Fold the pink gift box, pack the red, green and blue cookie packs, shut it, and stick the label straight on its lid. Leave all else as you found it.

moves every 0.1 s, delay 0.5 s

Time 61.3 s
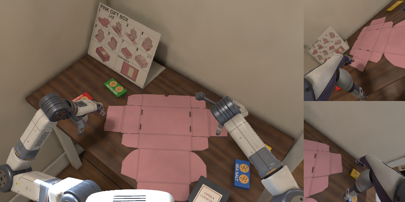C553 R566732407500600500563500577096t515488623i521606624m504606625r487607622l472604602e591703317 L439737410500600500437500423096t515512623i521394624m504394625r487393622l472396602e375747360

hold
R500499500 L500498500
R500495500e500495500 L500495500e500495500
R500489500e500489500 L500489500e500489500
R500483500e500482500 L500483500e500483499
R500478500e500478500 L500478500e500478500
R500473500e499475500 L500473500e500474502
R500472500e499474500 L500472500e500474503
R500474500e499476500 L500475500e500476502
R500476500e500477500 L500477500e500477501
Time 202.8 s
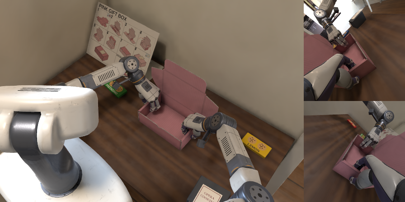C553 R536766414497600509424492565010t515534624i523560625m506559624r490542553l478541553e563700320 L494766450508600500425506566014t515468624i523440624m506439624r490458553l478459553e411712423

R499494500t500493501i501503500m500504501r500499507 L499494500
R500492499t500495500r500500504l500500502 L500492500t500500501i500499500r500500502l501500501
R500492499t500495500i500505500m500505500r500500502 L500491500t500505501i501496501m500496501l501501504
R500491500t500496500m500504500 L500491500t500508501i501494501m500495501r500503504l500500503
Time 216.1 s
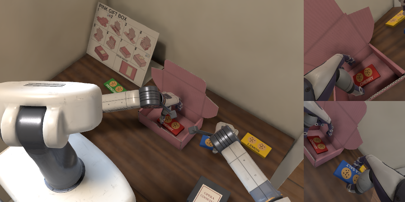C553 R557743390500600500535500594052t515512624i524580626m506579625r490543556l478542550e579686290 L515752433500600501430501429085t515503625i524404625m506403625r490460566l478461560e415722414

L452502540
L453503541500501500500
L454504541500501500500
L455505542500502500500
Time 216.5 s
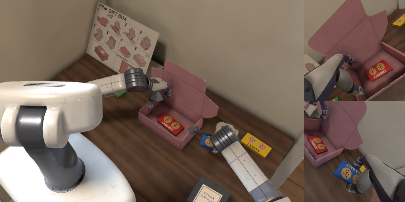C553 R557743390500600500535500594052t515512624i524580626m506579625r490543556l478542550e579686290 L501742443500600500428500430085t515503625i524404625m506403625r490460566l478461560e405715420

L455505543e469472500
L456505544
L456509543500501500500
L458515541
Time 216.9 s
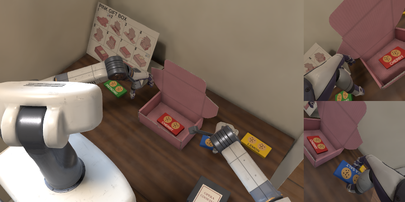C553 R557743390500600500535500594052t515512624i524580626m506579625r490543556l478542550e579686290 L483743458500600500427500431085t515503625i524404625m506403625r490460566l478461560e387707420

L465527534
R500500500 L478542522
L490544510500501500500
L497528502
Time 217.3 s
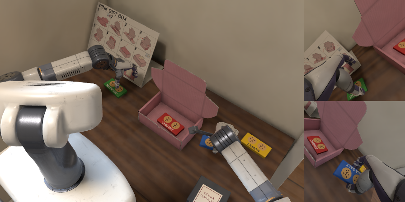C553 R557742390500600500535500594052t515512624i524580626m506579625r490543556l478542550e579686290 L468745472500600500426500432085t515503625i524404625m506403625r490460566l478461560e375697420

hold
hold
hold
hold
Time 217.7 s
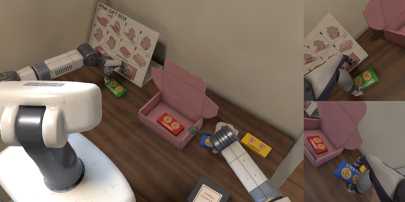C553 R557743390500600500535500594052t515512624i524580626m506579625r490543556l478542550e579686290 L454757485500600499426499433085t515503625i524404625m506403625r490460566l478461560e372695419

hold
L498510501500498500500t500498500i500501500m500502500
L495520501500496500500t500493501i499504501m500504500r500500498l501499498
L496526500t500499500i500501500m500501500r501500500l501500500
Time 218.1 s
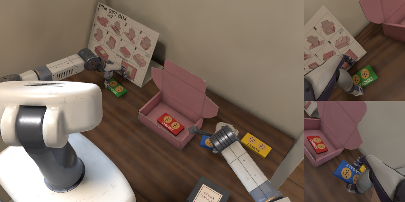C553 R557743390500600500535500594052t515512624i524580626m506579625r490543556l478542550e579686290 L453761486500600500425500434085t515503625i524404625m506403625r490460566l478461560e373698418

L498523500t500496500i500503500m500502500r500500499l500500499
L500518500t500499499m500503500r500500501l500500501
L500512500i500503500
Li500501500
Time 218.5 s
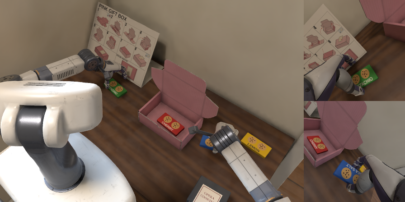C553 R557743390500600500535500594052t515512624i524580626m506579625r490543556l478542550e579686290 L453763486500600500426500433083t515502625i524404625m506404625r490460566l478461560e373698418

L500502500t500494501i500504500m500504500r500500499l500500499
Lt500497500i499500500m500501500r500500499l501500500
Lt500493500i500502500m500503500r500500498l500500499
Lt500493500i500509500m500510500r500500501l500500501
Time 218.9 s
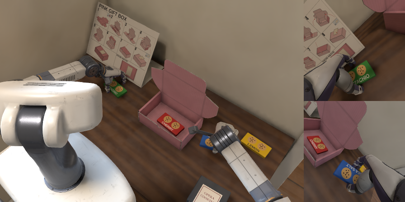C553 R557743390500600500535500594052t515512624i524580626m506579625r490543556l478542550e579686290 L452771486500600500427500431075t515498625i524408626m506408625r490460566l479461559e375702417

Lt500492500i500511500
Lt500497500m500505500
Lt500502500i500499500
Lt500497500i500500499m500502500r500500499l501500499
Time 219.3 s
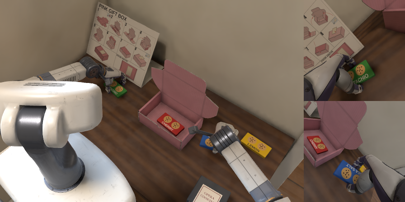C553 R557743390500600500535500594052t515512624i524580626m506579625r490543556l478542550e579686290 L452772486500600500427500431069t515494625i523410626m506411625r490460565l479461559e375703417

Lt500491499i500503499m500504499r500500497l501500497
Lt500488499i500505500m500506499
L500496500t500490499r500500497l501500497
L500490500t500489499i500507500m500508499r500500497l501500497
L500479500r500500497
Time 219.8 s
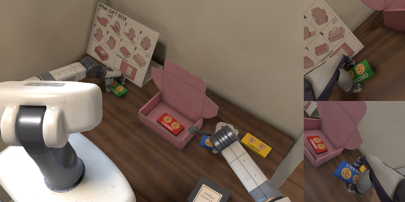C553 R557743390500600500535500594052t515512624i524580626m506579625r490543556l478542550e579686290 L452772486500600500427500431057t515490625i523418626m506418625r490460566l478461560e375703417

L500466500t501489499m500508499r500500497l500500498
L500466500r500500497l500500498
L500478500
Lr500499498l500499498
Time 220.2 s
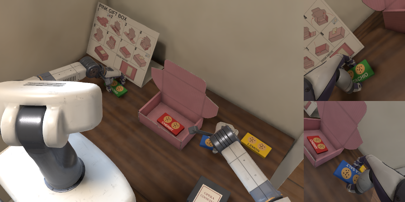C553 R557743390500600500535500594052t515512624i524580626m506579625r490543556l478542550e579686290 L452771486500600500427500431053t515487624i524419626m506419625r490460563l479461556e375703417

hold
L500500500
L500496499t500488499r499499499l500499499
L502477498
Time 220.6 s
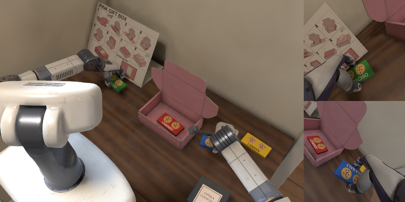C553 R557743390500600500535500594052t515512624i524580626m506579625r490543556l478542550e579686290 L452761486500600500427500431052t515488624i524421626m507421626r490460559l479461554e372698418

L506459495
L518455485501499500500r500499499l500499499
L530468473500499500500
L541483464
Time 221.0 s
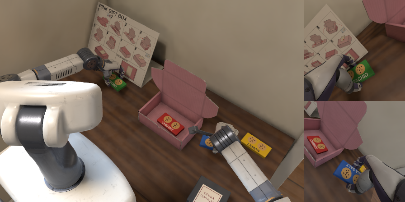C553 R557743390500600500535500594052t515512624i524580626m506579625r490543556l478542550e579686290 L452760486500600500427500431052t516488625i524421626m507421626r490459558l479460552e372697418

L545493461
L547498459
L546499459500499500500
L547499458
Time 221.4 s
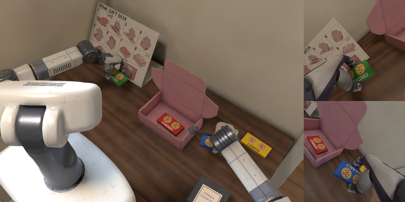C553 R557743390500600500535500594052t515512624i524580626m506579625r490543556l478542550e579686290 L456747482500600500428500431052t515488625i524421626m507421626r490458556l478458551e370693419

L546500459
L547500460
L547501461
L547502461500499500500e546520498
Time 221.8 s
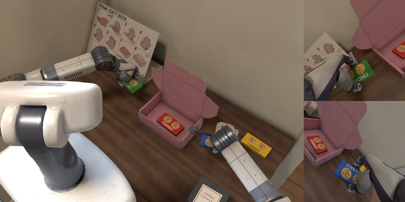C553 R557743390500600500535500594052t515512624i524580626m506579625r490543556l478542550e579686290 L473744468500600500428500430052t515488625i524421626m507421626r490458556l478458551e377699420

L547503461
L547508462
L544516465
L531532475
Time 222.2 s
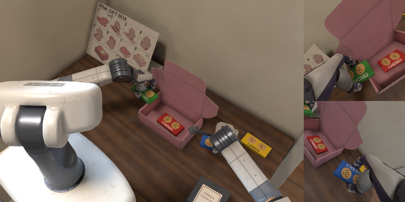C553 R557743390500600500535500594052t515512624i524580626m506579625r490543556l478542550e579686290 L491743453500600500429500430052t515488625i524421626m507421626r490458556l478458551e391709420

L518545486
L506546495
L501538498
L499524500t502488499i499505499r500499500
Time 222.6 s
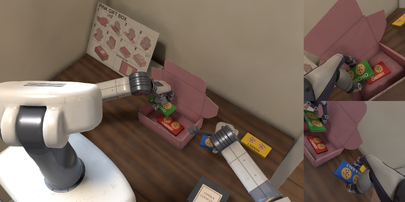C553 R557743390500600500535500594052t515512624i524580626m506579625r490543556l478542550e579686290 L509746438500600500430500429052t515488625i524421626m507421626r490458556l478458551e409717419

L500516500
L500509500
L500507500t500491499i500504500m500505499
Lt500497500i500501500m500502500
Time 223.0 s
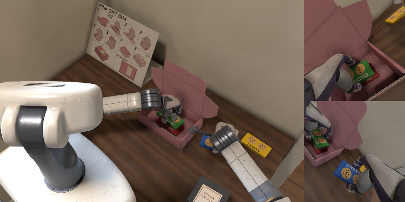C553 R557743390500600500535500594052t515512624i524580626m506579625r490543556l478542550e579686290 L516759433500600500429500429052t515488625i524421626m507421626r490458556l478458551e416723413

Lt499501500i500499500m500499500
Lt500503500i500497500m500497500
Lt500505500i500495500m500495500
Rt499512499m500492498 Lt499510500i500490500m500488500r500502503l500502504
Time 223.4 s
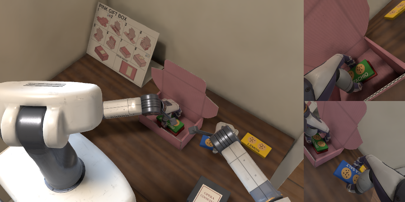C553 R557743390500600500535500594052t515512624i524580626m506579625r490543556l478542550e579686290 L516767433500600500429500429052t517488625i523421625m506421626r490457556l478458550e415725410

Lt499506500m500491500r500502506l500501503
Li500495500r500500505l501502505
Lr500500503
Lr500500502l500500502
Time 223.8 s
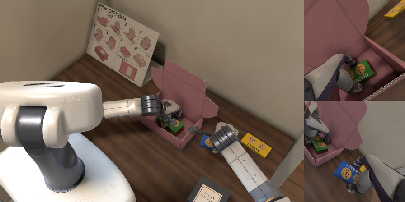C553 R557743390500600500535500594052t515512624i524580626m506579625r490543556l478542550e579686290 L516768433500600500429500429056t516490625i524419625m507419626r490457556l478458550e415725410

Lr500500502l500500502
Rt501512499 Lr500500502
Lr500500502
Ll500500502
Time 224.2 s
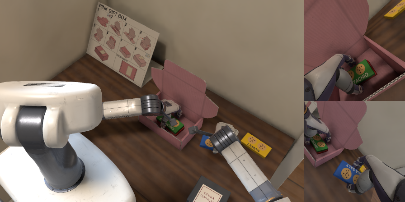C553 R557743390500600500535500594052t514512624i524579626m506579625r490543556l478542550e579686290 L516768433500600500429500429073t516497625i524409625m507409626r490459561l478460555e415725410

L500488500r500501501e500495506
L500466500r500501501e502490512
L498447501l501500501e504485516
L495440503r500500501e504484517
L484448510500502501500e492482518
L470462519500507500500e472479518
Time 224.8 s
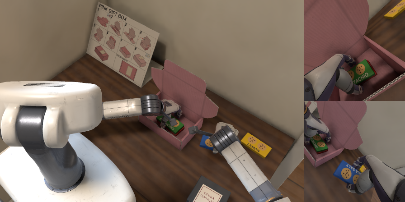C553 R557743390500600500535500594052t515512624i524579626m506579625r490543556l478542550e579686290 L516767433500600500429500429074t515498625i524409625m507409626r490459565l478461558e415725410

L457478528499511500500
L449489532499513500500
R491500509500502500500 L448494533500514500500
R479501524500504500500 L447496533500514500500
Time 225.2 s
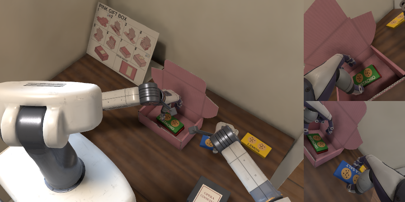C553 R557743390500600500535500594052t515512624i524579626m506579625r490543556l478542550e579686290 L515751433500600500429500429074t515498625i524409625m507409626r490460566l479461560e416721415

R467502538500507500500e486510550 L448496533500514500500
R462502544500508500500 L448497534499513500500
R460501544500508500500t502512499 L448497534499514500500
R459502542500508500500 L447496533500514500500
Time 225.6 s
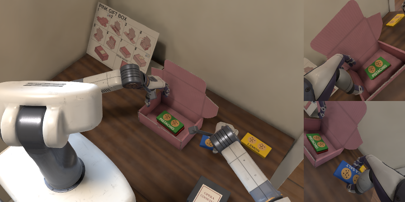C553 R557743391500600500536500593052t515512624i524579626m506579625r490543556l478542550e579686290 L499740444500600500420500440074t515498625i524409625m507409626r490460566l479461560e401712421

R460502541500508500500e468507554 L459496525500511500500
R459502540500508499500e465504552 L477497514
R459503540500508499500e461503550 L493499504500502500500
R459506539500508500500e458505546
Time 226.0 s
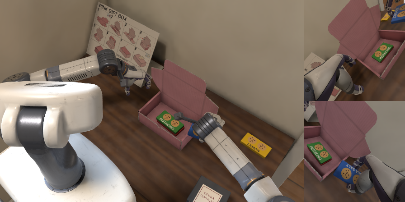C553 R545743404499600500544500590052t515512624i524579626m506579625r490543556l478542550e575690305 L479739456500600500411500455074t515498625i524409625m507409626r490460566l479461560e380700422

R464516534500507500500e458508538
R473531526e464513525
R484539515501502500500e473516512
R494537506501501500500
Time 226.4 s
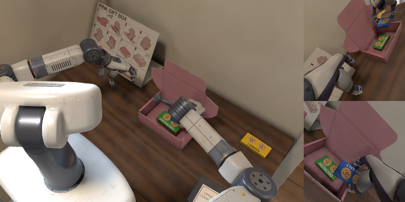C553 R529744420500600500553500585052t516512624i524579626m506579625r490543556l478542550e563693325 L465738464500600500406500467074t515498625i524409625m507409626r490460566l479461560e369688421

R499528501
R500520499t499512499
R500513500
R500508500
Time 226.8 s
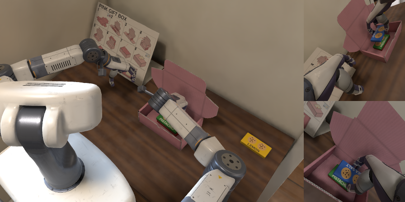C553 R516752432500600499559501581052t516512624i524579626m506579625r490543556l478542550e547696340 L465738464500600500406500467074t515498625i524409625m507409626r490460566l479461560e369688421

R500504500t500506500i500498500m500496500
Rt501500500i500501500m500499500
Rt501498500i500502500m500502500
Rt501496500i500504500m500504500
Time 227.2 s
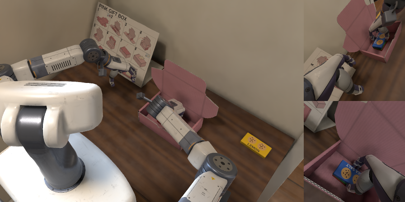C553 R516761432500600500560500580052t516512624i524579626m506579625r490543556l478542550e542701341 L465738464500600500406500467074t515498625i524409625m507409626r490460566l479461560e369688421

Rt500491500i500511500m500511500r500499502l500499501
Rt499492500i500509500m500510500r500496504l501498505
Rt499496500r500499505l500498504
Rm500502500r500499503l500500504
